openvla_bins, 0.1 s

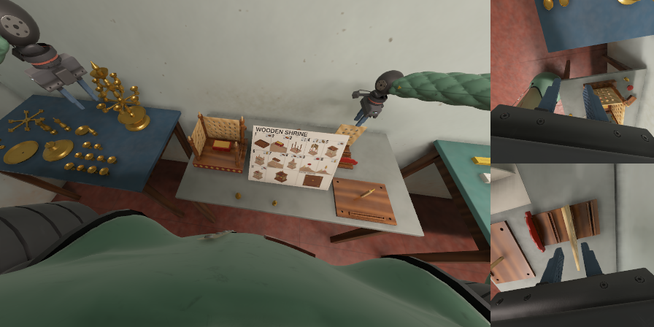R 573 -214 830, 0 52 85, 15 -84 51, 31. L -528 -209 544, 0 51 86, 52 -74 44, 40. Base. Head 9 59. Camera 1591, 0 -52 -86

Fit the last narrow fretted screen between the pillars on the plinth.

128 128 128 129 128 128 72 128 128 128 128 128 128 92 128 128 128 128 128
